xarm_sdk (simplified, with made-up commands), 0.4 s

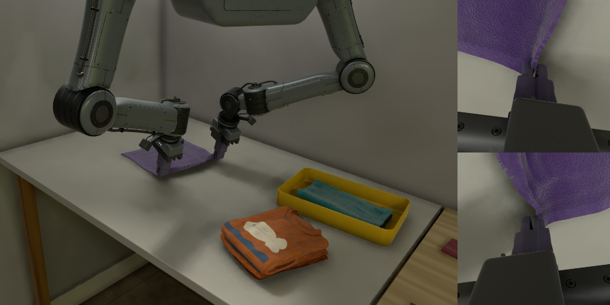R 239 -135 34, 28 2 -96, 96 6 28, 3. L 224 82 33, 28 2 -96, -96 -7 -28, 4. Base. Camera -808 628 612, 73 -56 -40, -59 -81 6
right.set_servo_cartesian([238.5, -134.7, 34.2, 164.0, 0.1, 93.7])
right.set_gripper_position(26)
left.set_servo_cartesian([223.6, 82.3, 33.0, -163.9, -0.2, -86.0])
left.set_gripper_position(39)
base.move(0.0, 0.0, 0.0)

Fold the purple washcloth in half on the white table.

right.set_servo_cartesian([249.2, -134.7, 45.8, 165.3, -0.1, 93.7])
right.set_gripper_position(0)
left.set_servo_cartesian([234.3, 83.7, 44.5, -165.4, 0.1, -86.0])
left.set_gripper_position(59)
base.move(0.1, 0.0, 0.0)
